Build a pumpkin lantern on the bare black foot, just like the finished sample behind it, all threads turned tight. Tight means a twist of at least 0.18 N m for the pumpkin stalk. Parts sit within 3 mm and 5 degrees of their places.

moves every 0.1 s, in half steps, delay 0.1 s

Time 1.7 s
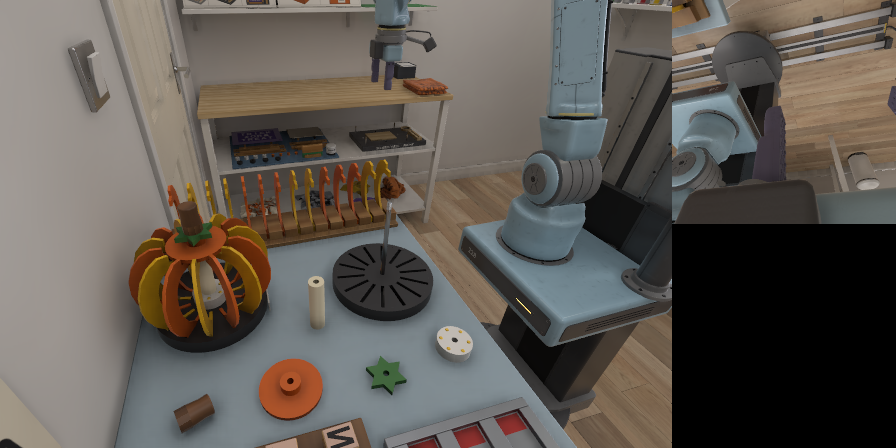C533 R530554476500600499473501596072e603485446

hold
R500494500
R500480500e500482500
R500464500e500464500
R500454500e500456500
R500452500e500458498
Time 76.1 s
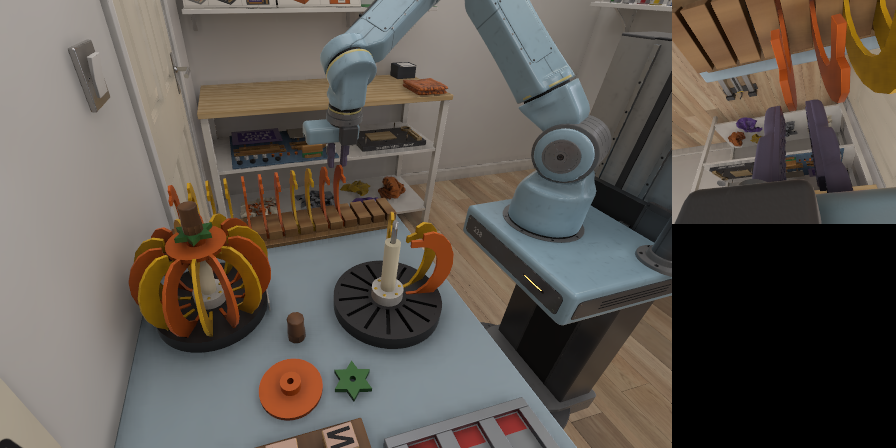C533 R502583428496599514404500472016e561492462

R494520498
R498506500
hold
R500500500500500500484
hold
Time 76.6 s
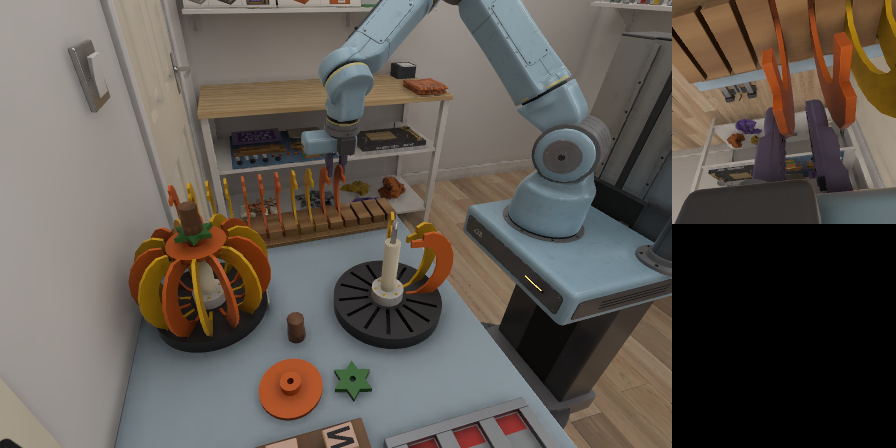C533 R501586427495599514404499472015e560493463

R500500500
hold
hold
hold
R500476500
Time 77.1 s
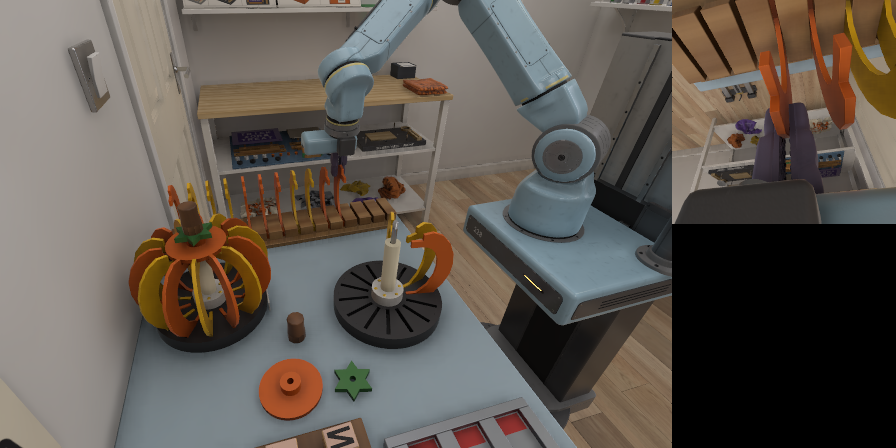C533 R501586427496599514404500472004e560493462

R502450498500502500500e522480493
R509426489500506500500e531470486
R516416475500512498500
R533422448500524498500
R549436423500536500500
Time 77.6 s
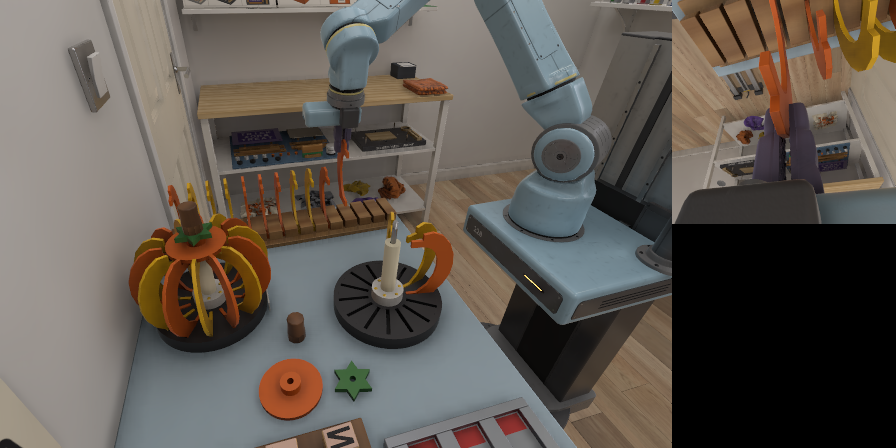C533 R504569424497599514402500480004e566487459

R556446411500542500500e530464442
R560450408500544500500e528468444
R560454408500544500500
R560452406498544498500
R558452406498544498500
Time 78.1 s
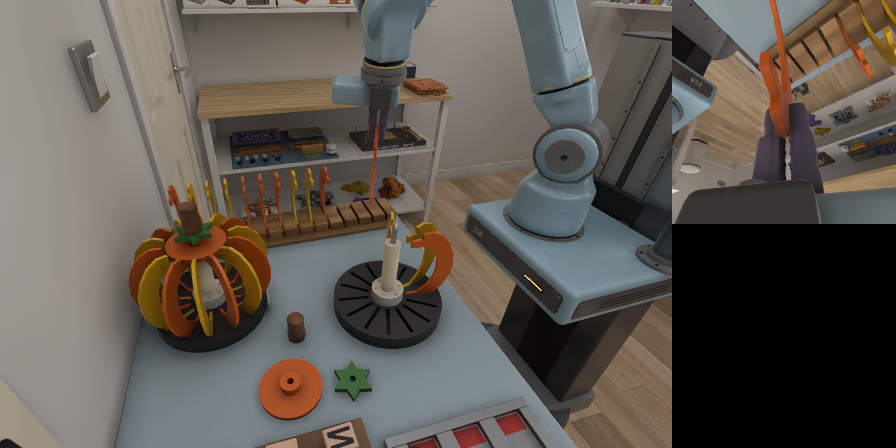C533 R521553397503599515403500523004e577475440

R556456412500542500500
R547466423500536500500e515490461
R538482440498528498500e504498476
R522504465498518498500e495502488
R509518485500508500500
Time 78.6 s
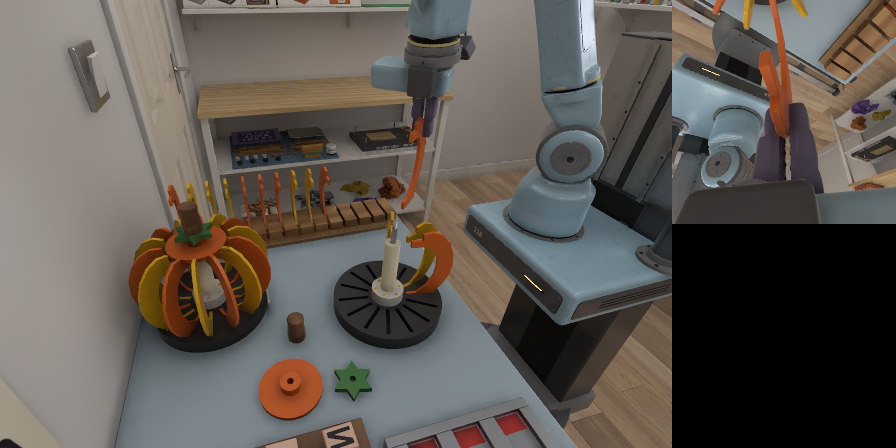C533 R532547379508599513414500551004e580473430

R500516496
hold
hold
hold
R500516498
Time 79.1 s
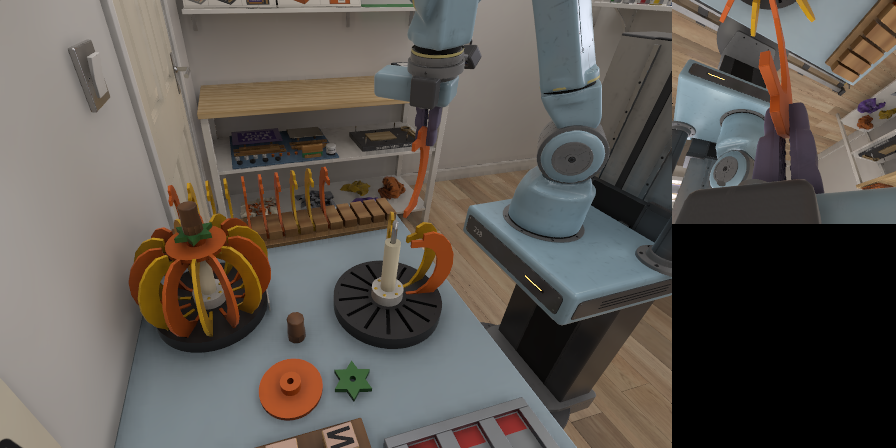C533 R532549378508599513415500552004e579473430

R498538498
R498570498
R498596500
R498606500e432534503
R498604500
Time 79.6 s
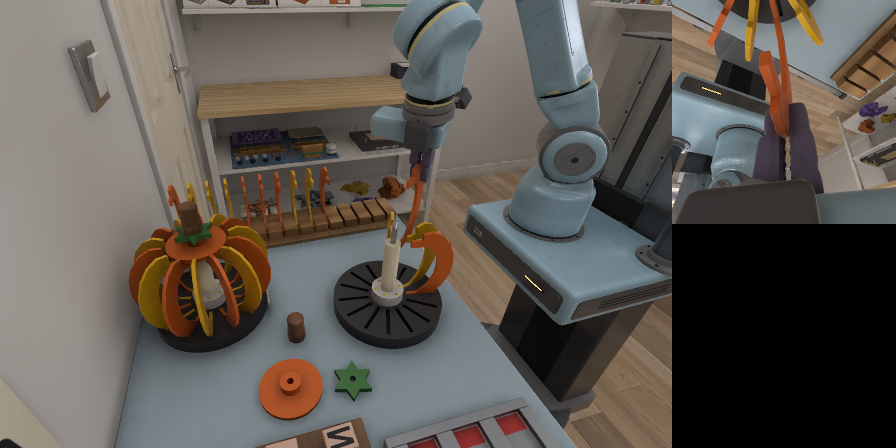C533 R532566378508599513415500552004e571477430

R500578500
R502548498500500500500
R502520500
R498506500
hold
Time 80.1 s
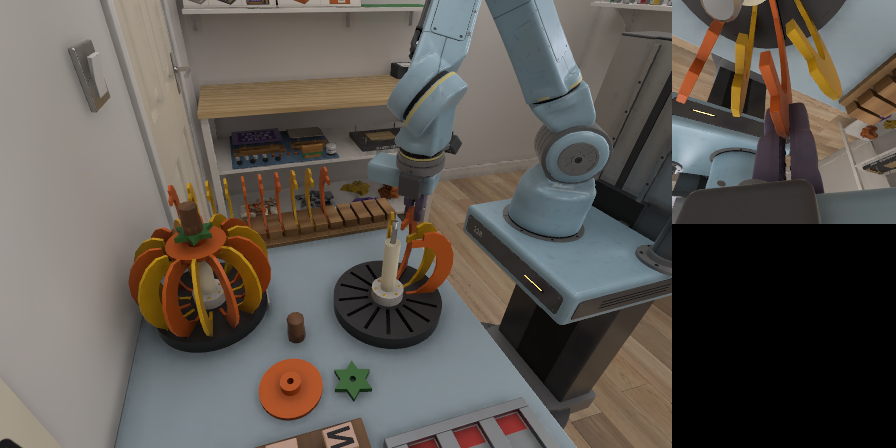C533 R532581378508599513415500552004e559483430

hold
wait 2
R500502500
R500508500
R500512500
R500512500
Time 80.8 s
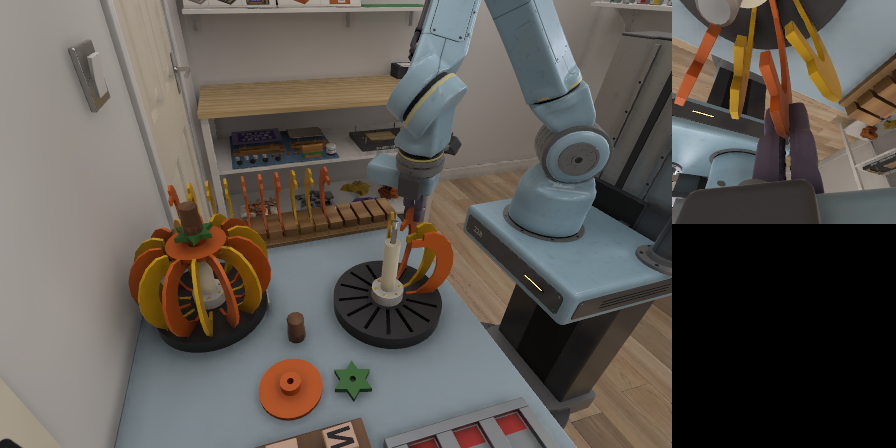C533 R532582378508599513415500552004e558484430

R500510500
R500510500
R500510500
hold
R500502500
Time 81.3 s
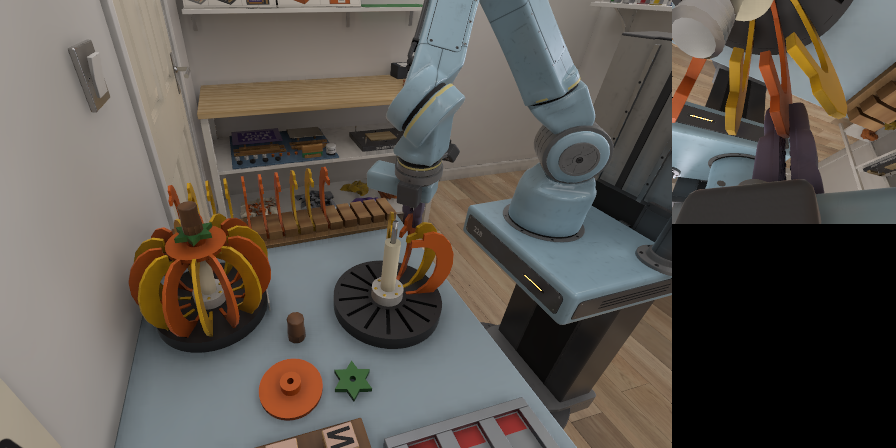C533 R532585378508599513414500552004e557485429

hold
hold
R502500500500500500510
R504500498
R504500498
R504500496
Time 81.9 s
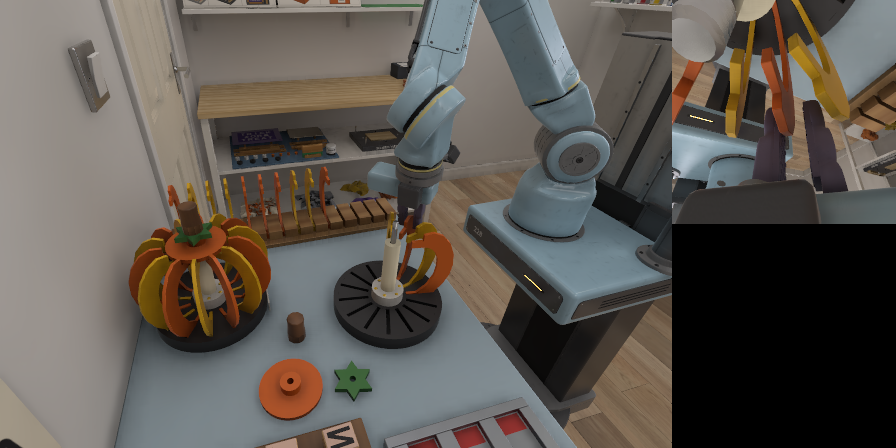C533 R533585377508599513415500552016e557485429

R504498498
R502496498
hold
hold
hold
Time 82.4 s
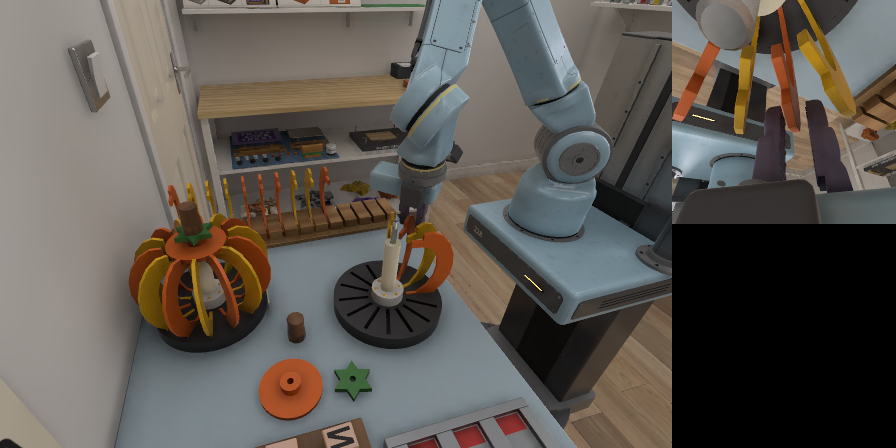C533 R533585377508599513415500552016e558484429

R500490500
R500478500
R502460500
R500446502e533482512
R489444515500494500500e533482518
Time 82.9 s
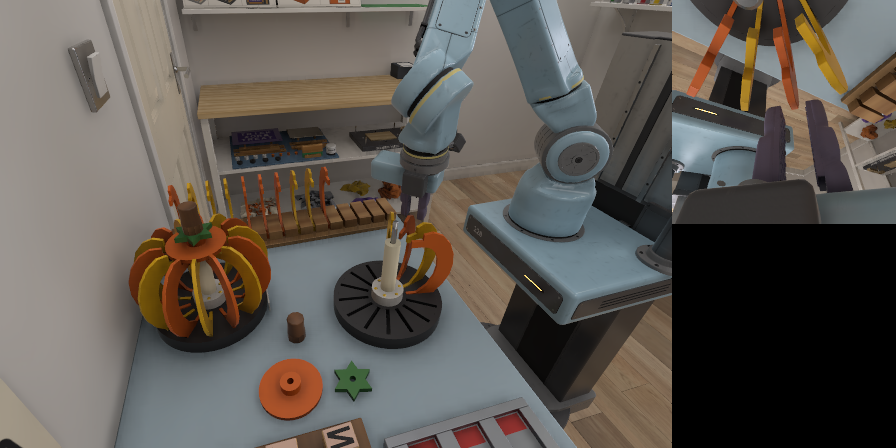C533 R533578377508599513415500552016e561482429

R474454532500484500500e526486524
R456472555500474500500e512496533
R439490576500464500500e499508544
R430500588500458500500e493514550
R428500589502456500500e491516549
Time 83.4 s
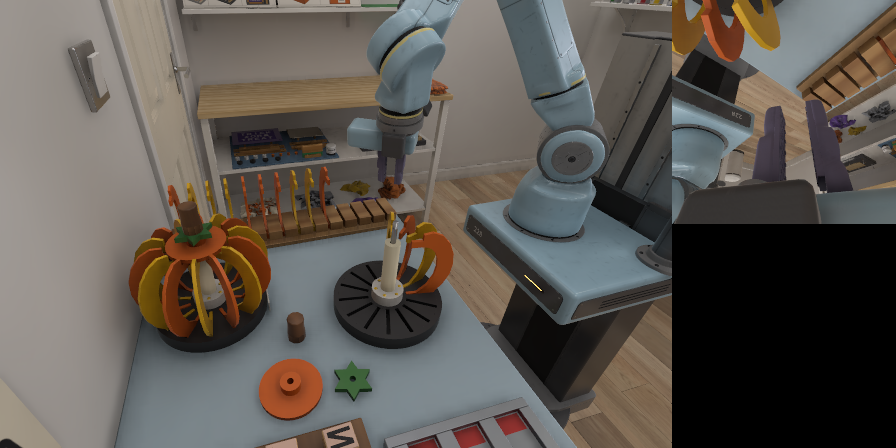C533 R520570393504599514404500527016e566481440

R426500591502454500500e489518549
R426500591500454500500e489522551
R428500591500456500500e489524549
R430502588500458500500e487524545
R441510572500464500500e483526539
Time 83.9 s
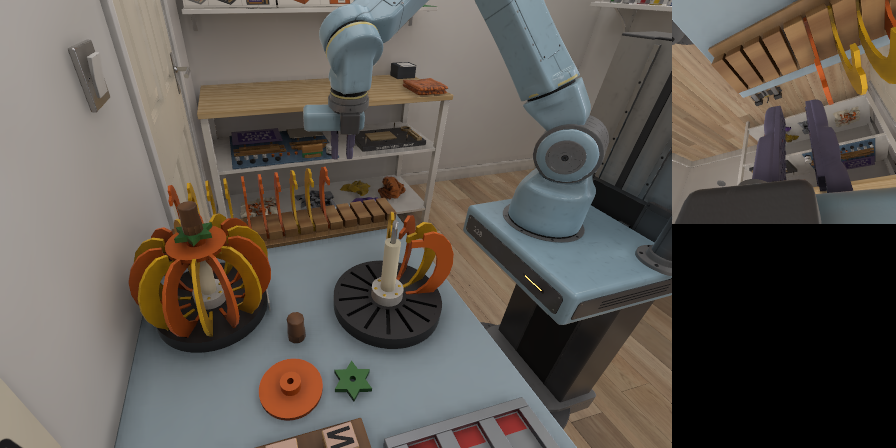C533 R501570418499599515401501486016e563487454

R454520555502472502500e482526533
R476528528502484502500
R491530509
R498520500500498500500
hold
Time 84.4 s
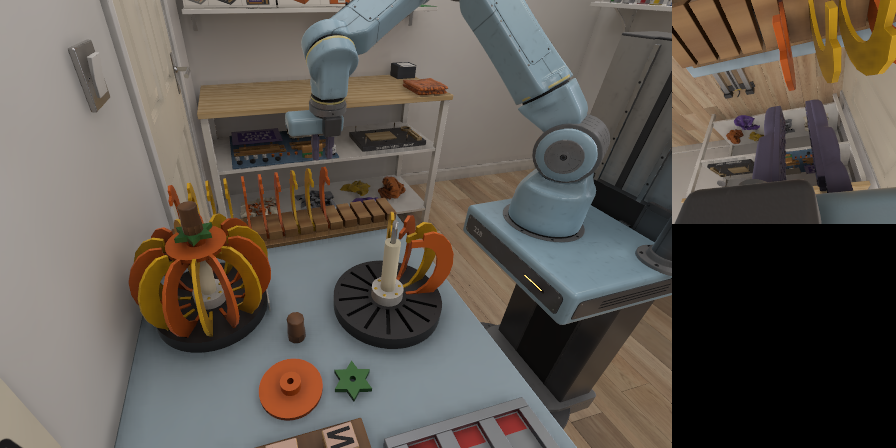C533 R494576425496599515404500472016e559492459

hold
hold
R500520502
R500542502
R496546500
R492538499
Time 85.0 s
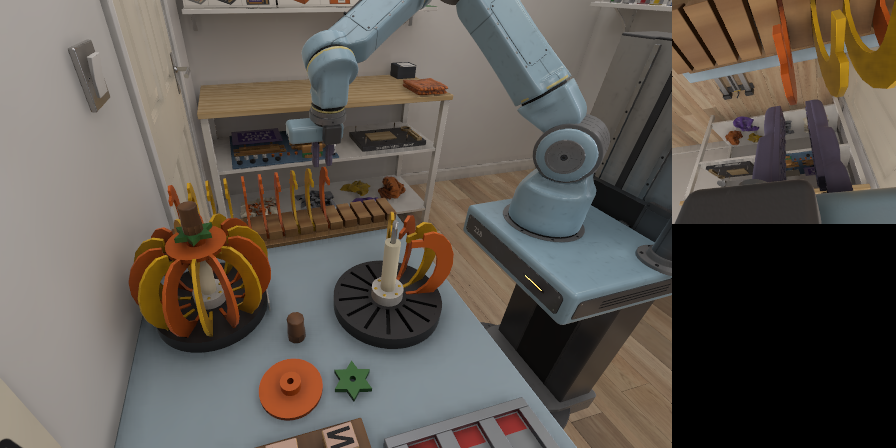C533 R494582425496599515404500472016e555495459

R494522498
hold
hold
R500498502500502500484
hold
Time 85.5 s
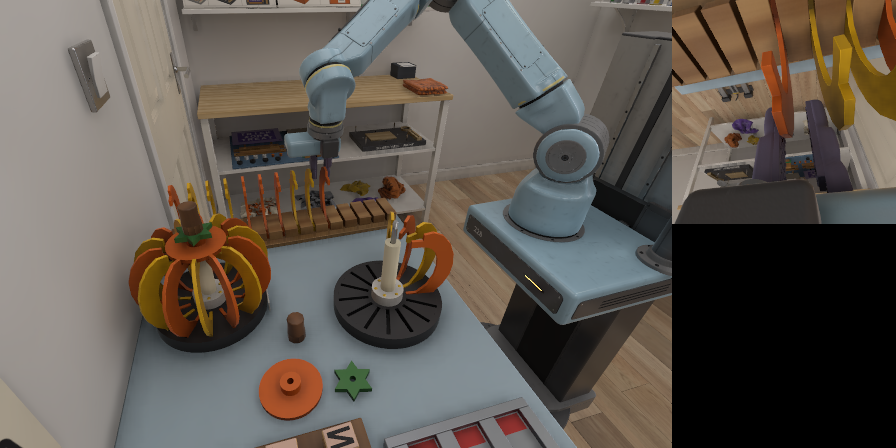C533 R493586425496599514404500472016e554496459

R500500500500500500500
hold
hold
hold
hold
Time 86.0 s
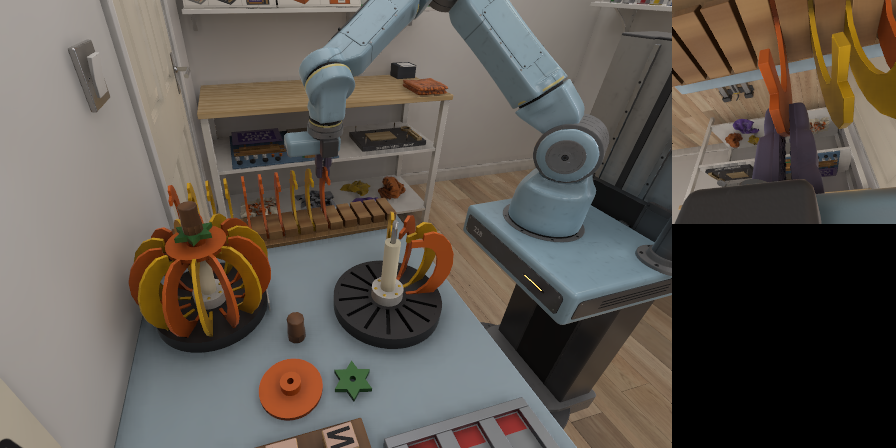C533 R493586425496599514404500473004e554496459

hold
R500478500
R502452496
R514430475e529470484
R526424448500498500500e532464472
R539426420500496500500e531460458
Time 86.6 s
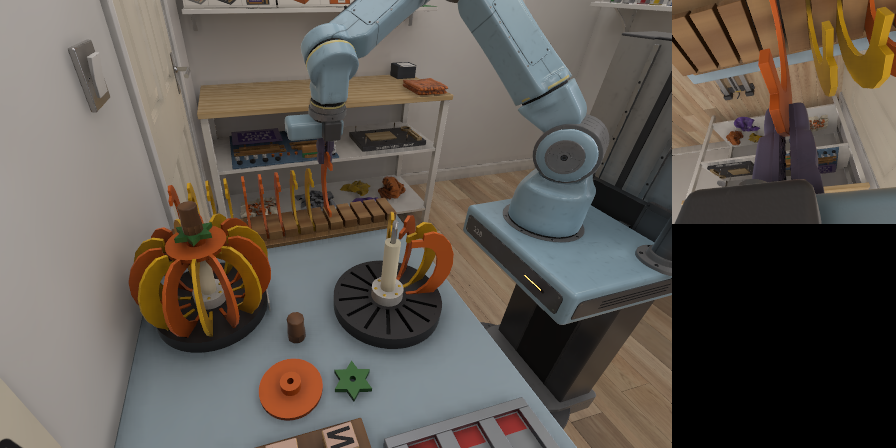C533 R496573420496599514404500472004e560490456

R549432399500494500500e526462448
R551438391
R551440391500496498500
R551440393498494500500
R549444403e515482453
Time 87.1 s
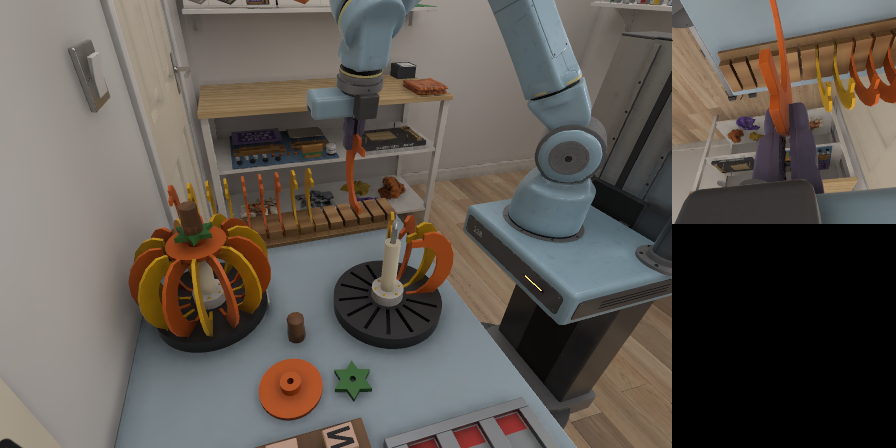C533 R508557394495599515405500468004e565482443

R537458426500498500500
R521474453500498498500
R509488479
hold
hold
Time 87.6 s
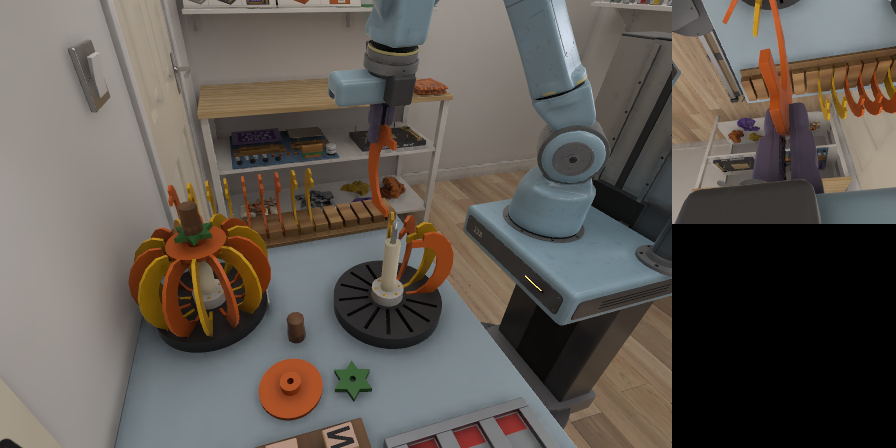C533 R515548380495599514406500466004e567479434

hold
hold
R498516500
R498538500
R498570500
R498596500e451530509
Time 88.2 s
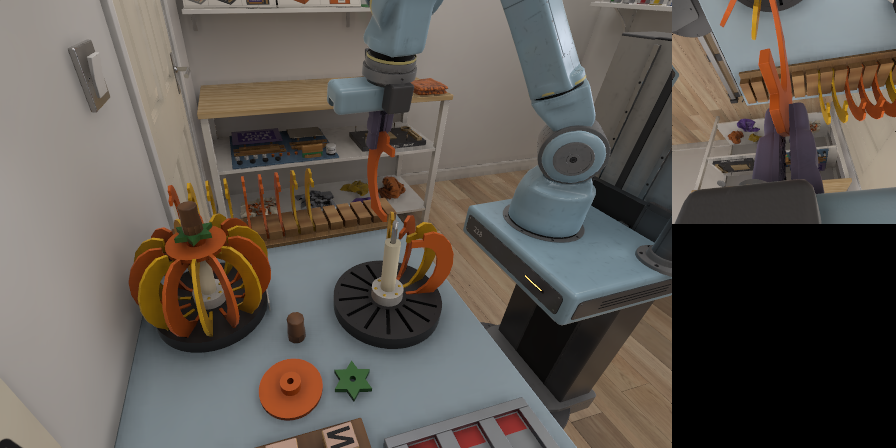C533 R515552380495599514406500466004e566480435

R498608500e443538508
R498604500
R500578500
R500550500
R502522500
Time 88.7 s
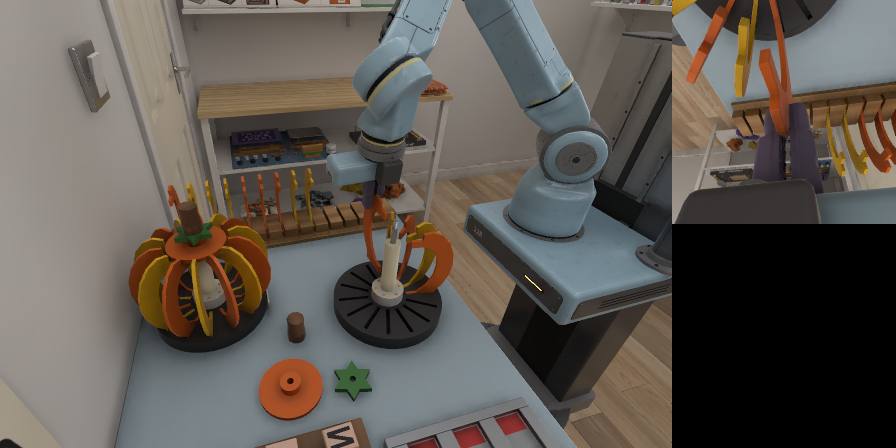C533 R514579380496599514406501466004e552490435

R500506500
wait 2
R500500500
R502502500
R502506500
R500510500
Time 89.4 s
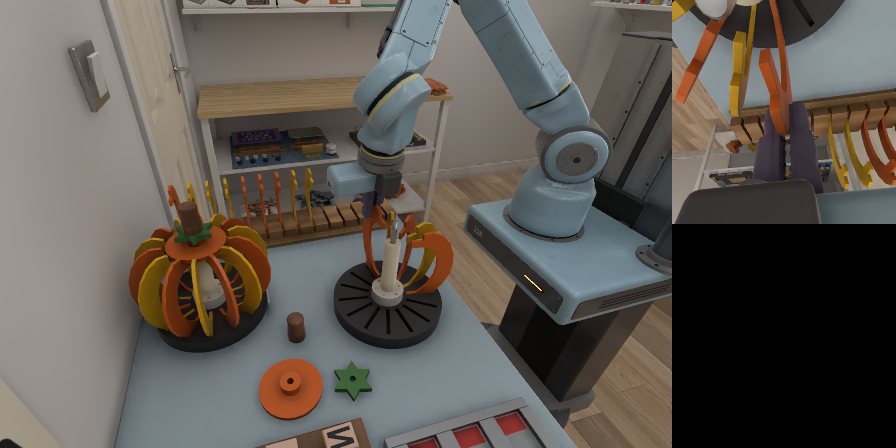C533 R515581380495599514406500466004e551490435

R500512500
R500512500
R500510500
R500510500
R500510500
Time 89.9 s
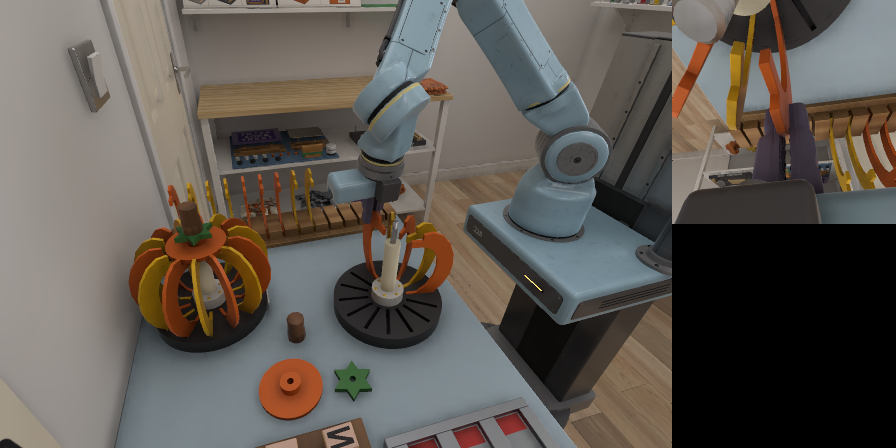C533 R515584380495599514406500466004e550491435

hold
hold
R500502500500500498510
R502502502
R502500502500500500500
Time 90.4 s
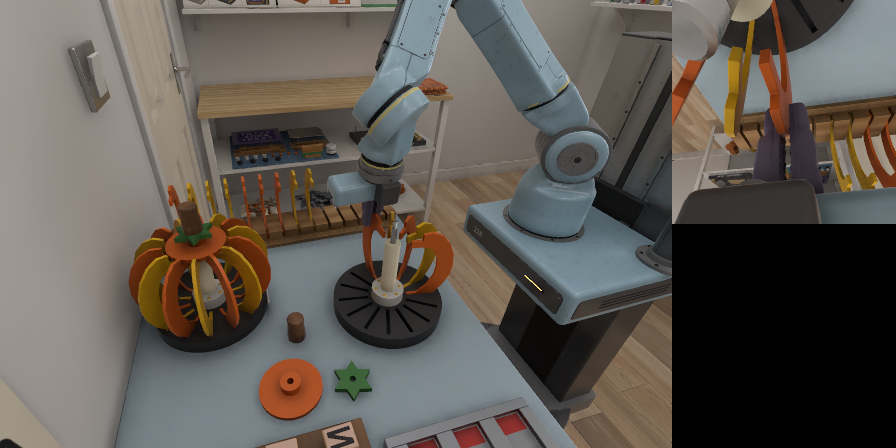C533 R515585380496599514406501466012e549492435

R504498502
R504500500
R504498500
R504496500
hold
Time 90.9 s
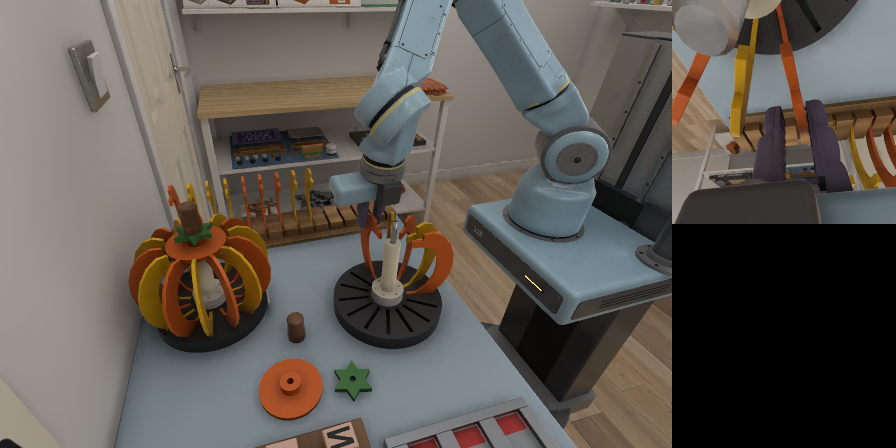C533 R515585380496599514406501466016e550491435

hold
hold
R500490500
R500478500
R500460500e519486509
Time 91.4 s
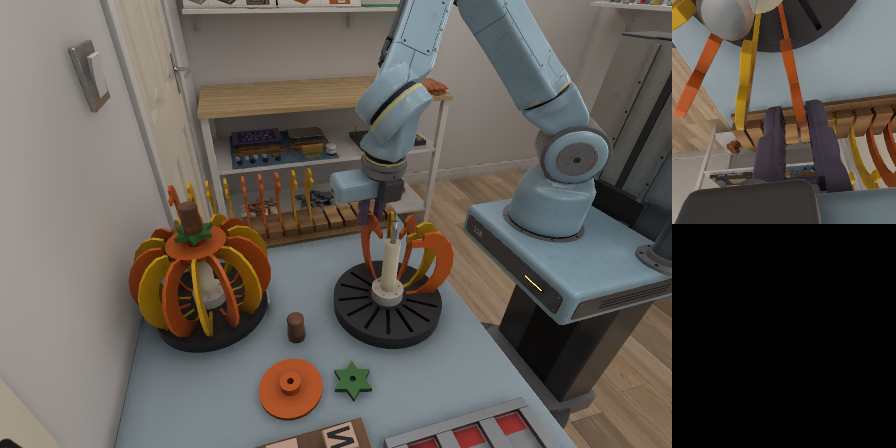C533 R516583381496599514406501466016e551490435

R498444504e527480510
R489442517e531478514
R476454534500502500500e525484522
R456474563e514496533
R442490584500504500500e505506542
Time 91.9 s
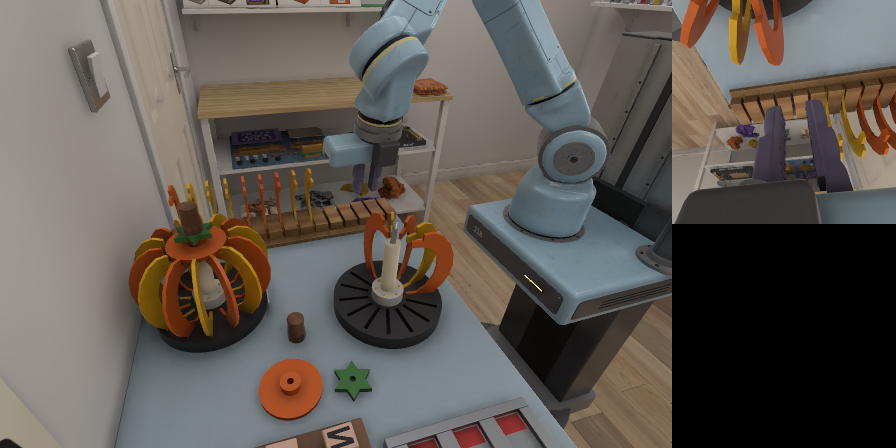C533 R510570388496599514406500467016e558486440

R434498596500504500500e499514546
R431500598500504500500e495516544
R434500596502504500500e493518540
R436500594502504502500e490522537
R445510581500504502500
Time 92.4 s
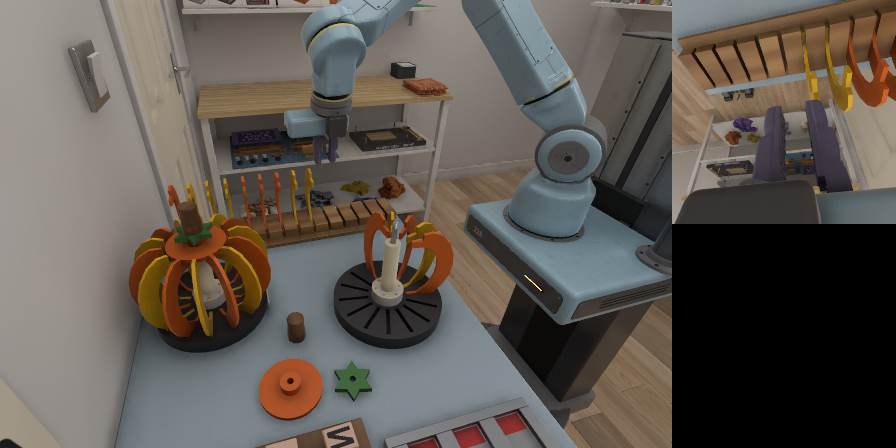C533 R494570412496599514405500470016e557489450

R458520563500504500500
R476528534
R489530513
R498520502
hold
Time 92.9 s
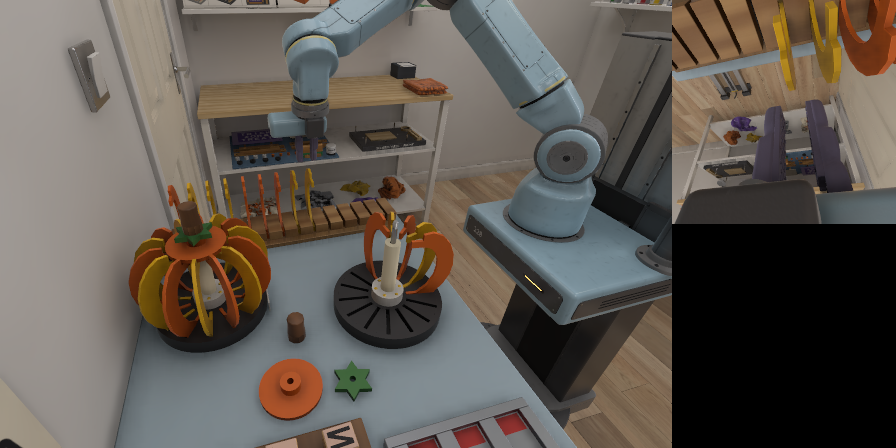C533 R486576423496599514404500472016e553496456

hold
hold
R500520500
R498540500
R494546500
R492538497
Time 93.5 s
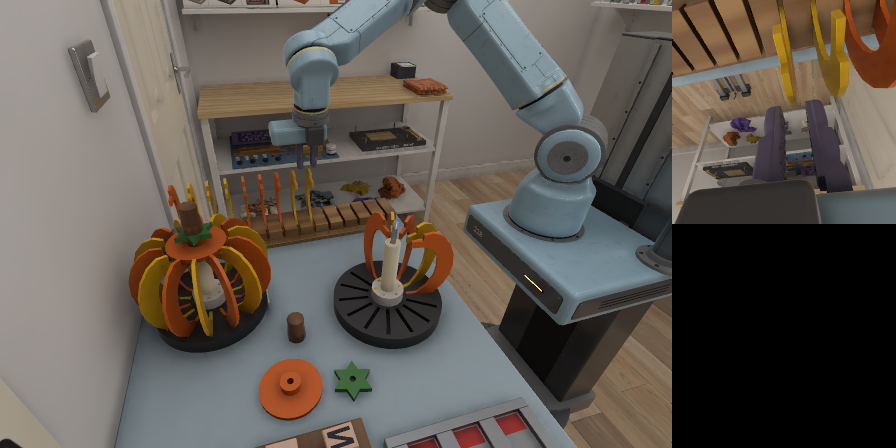C533 R486581423496599514404500472016e551497456

R496522500
hold
hold
R500500500500500500484
hold
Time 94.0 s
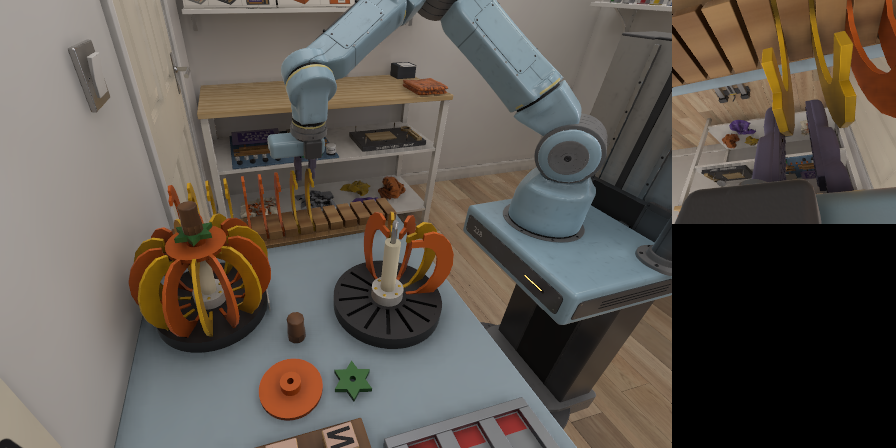C533 R485586423496599514404500472016e549500456

hold
hold
hold
hold
hold
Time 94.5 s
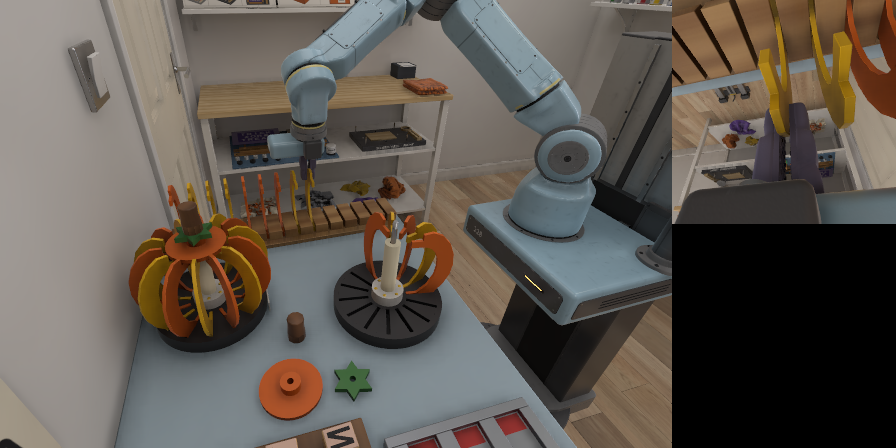C533 R485586423496599514404500472004e549500456

hold
R500476500e508494503
R500450498e518482497
R506422494500506500500e529466488
R513410485500514500500e536458478
R530410464500532500500e536454464
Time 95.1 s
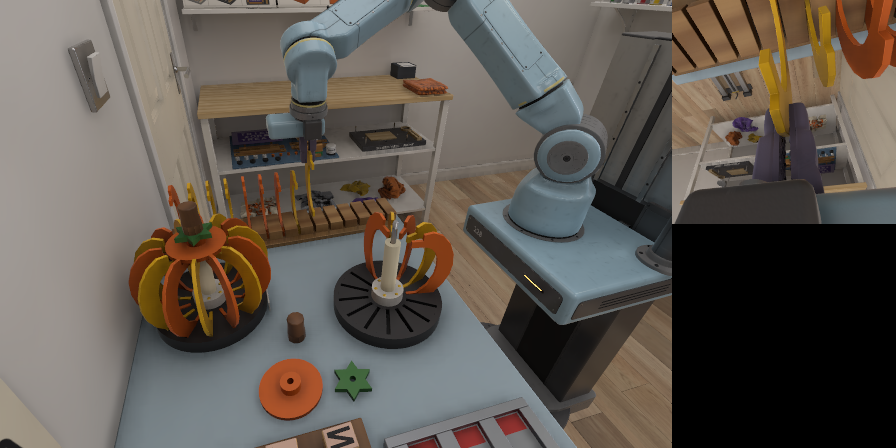C533 R486573422496599514403500475004e552496456

R548422441500552500500e537454452
R561442424500566500500e533458448
R568460416500574500500e530464448
R570468412498578498500e527470450
R570470410498580498500e529472450
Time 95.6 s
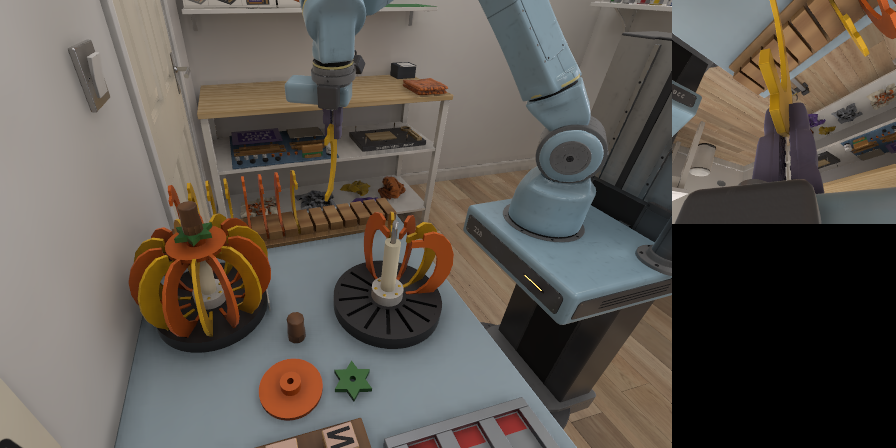C533 R502556402505599514407500538004e563482441

R572470413500578500500e531474452
R570470412500578500500
R570470412498578500500
R570470412498578498500
R570470412498578498500
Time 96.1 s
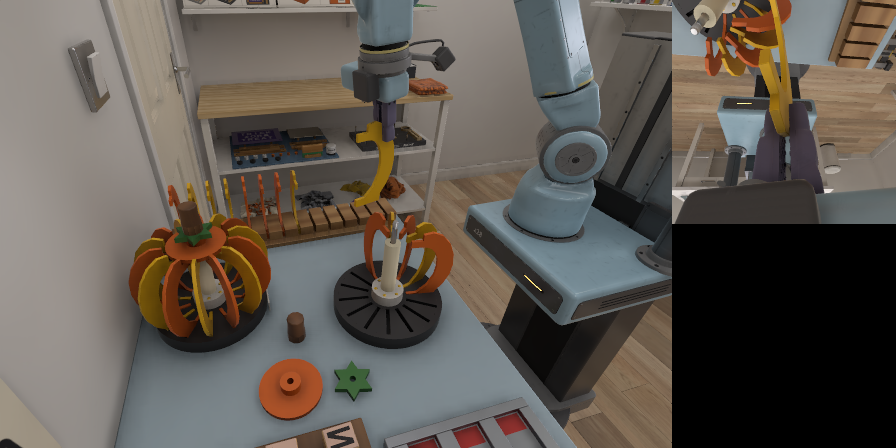C533 R520548380512599508450500587004e571477430

R568470410498578500500
R566470414500576500500
R561476422500570500500e530488472
R548502437498558500500
R533528454498542498500
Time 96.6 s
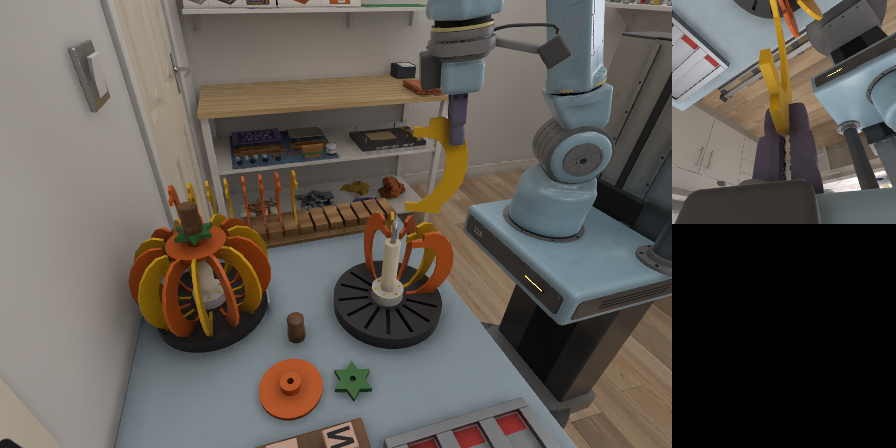C533 R539542356514599497522500598004e582472418

R516538475498522498500
R505534490500508500500
R500520500
hold
R500502502
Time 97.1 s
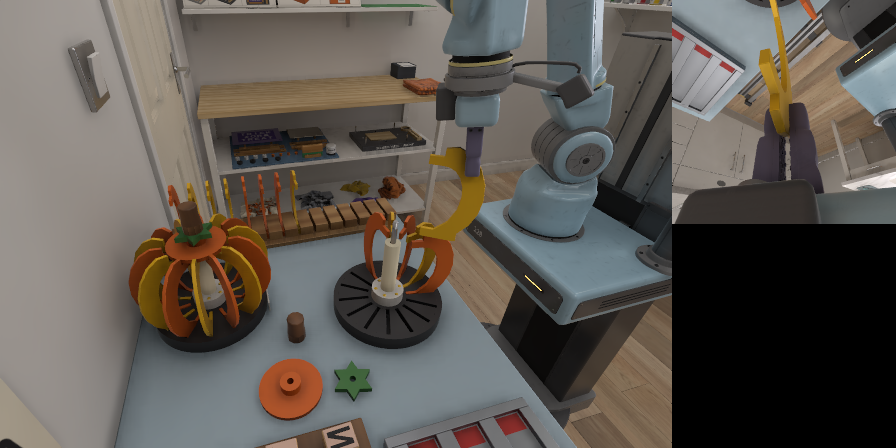C533 R541549353514599495532500595004e580472417

hold
R500502500
R500514502
R498536506500498500500
R498568504
R498596502
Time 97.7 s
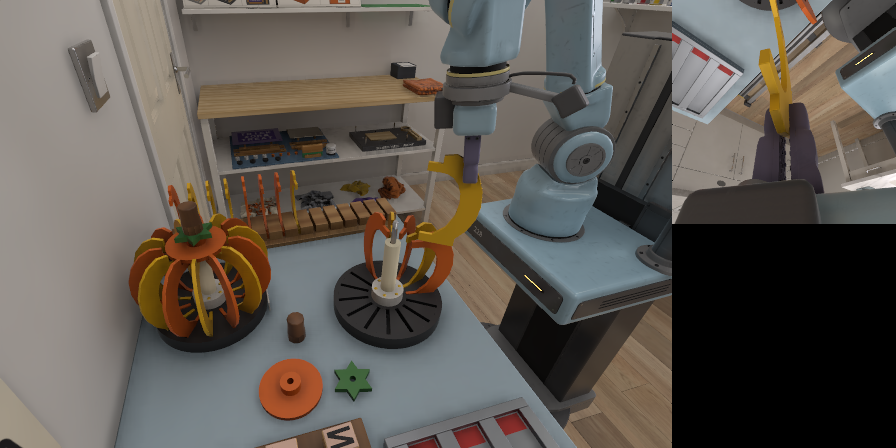C533 R540554354514599496531500595004e577474417

R498608500
R498604500e439532488
R500578500
R500548500
R502520500
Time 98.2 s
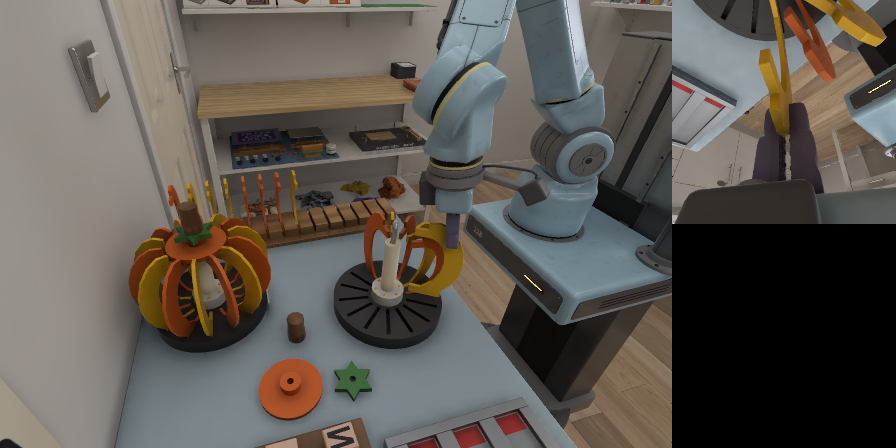C533 R540579354515599495531500595004e564480414

R500506500
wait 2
R500500500
R500504500
R500508500
R500510500
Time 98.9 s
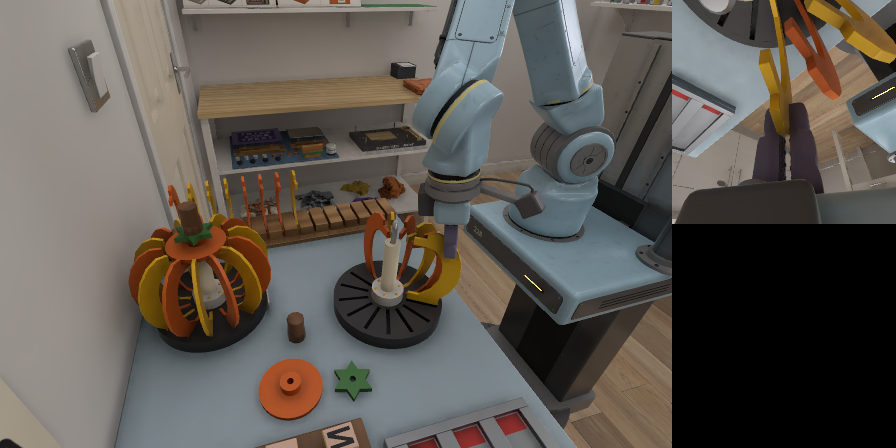C533 R540581354514599495531500595004e563481413

R500512500
R500512500
R500512500
R500510500
R500508500
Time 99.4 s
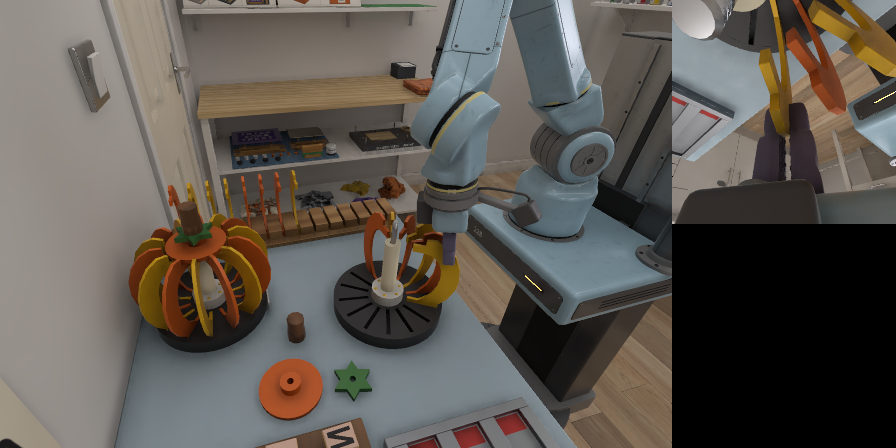C533 R541584354514599495531500595004e562482412

hold
hold
R500502498500500500510
R498502496
hold
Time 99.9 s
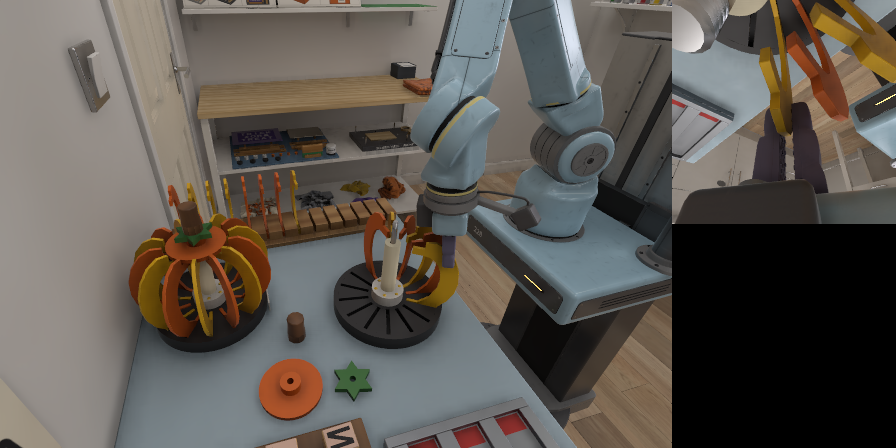C533 R540585353514599495531500595016e561483412

R498500496
R498498496
R498496496
hold
hold
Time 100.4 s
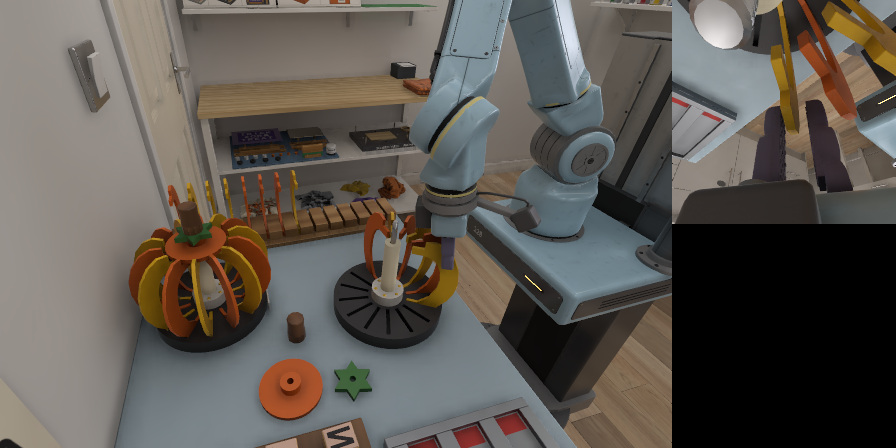C533 R540585352514599495531500595016e561483411

hold
R502490500
R502478500
R500460500
R498444502500502500500
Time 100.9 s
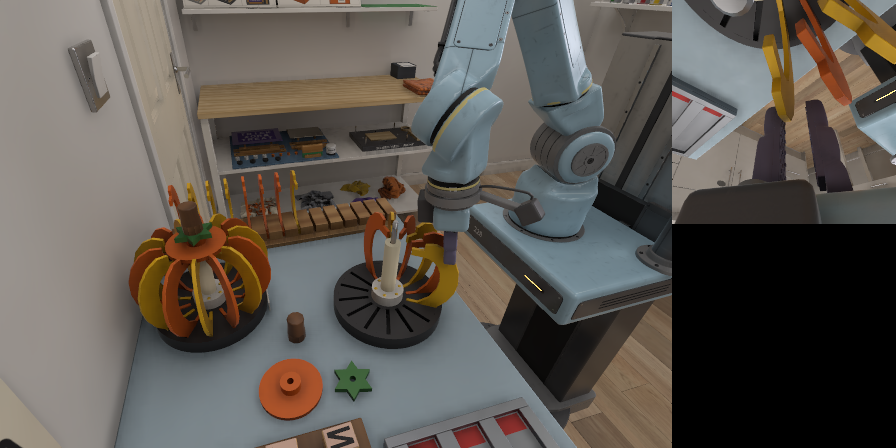C533 R540580352514599495531500595016e564481412

R489442513500512496500
R474452528499526492500e516488531
R451474551493548487500e503496544
R435490570489566485500e496500554
R424496581485576485500
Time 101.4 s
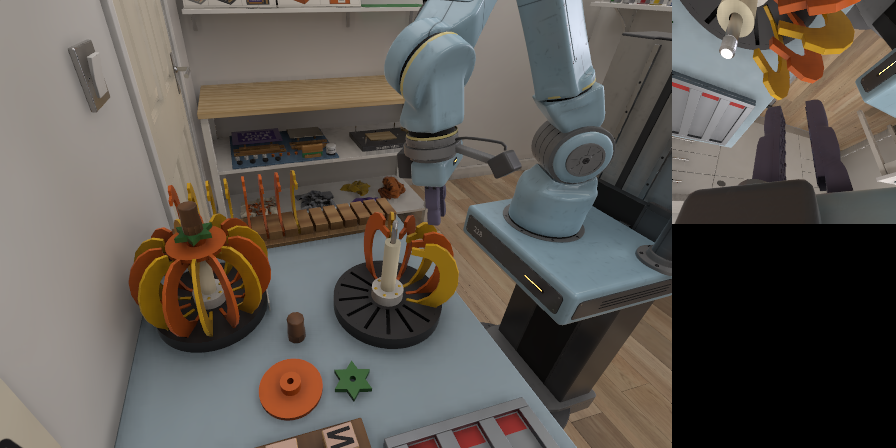C533 R533570360519597488556500583016e568478419

R420498581483578485500
R431504570485566489500
R446514553486552493500
R470526530492530497500
R487534513498512500500
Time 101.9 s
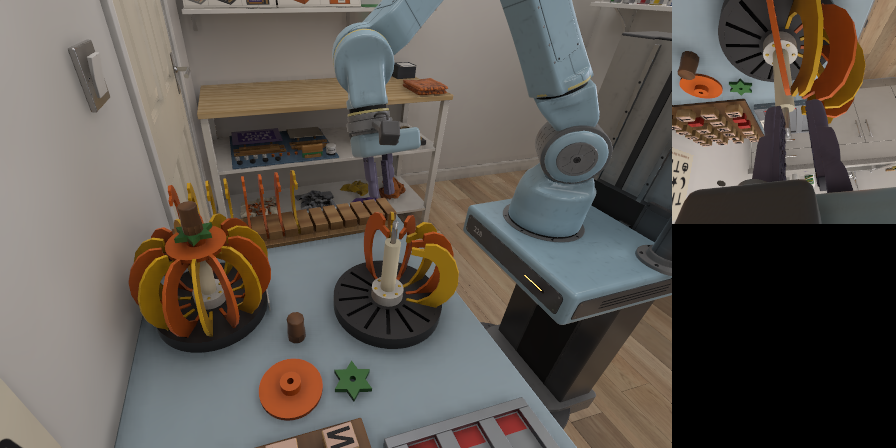C533 R515572378514592464593500537016e566479432

R496524502500502500500
R500508500
hold
hold
R500508496500500498500
R499516492
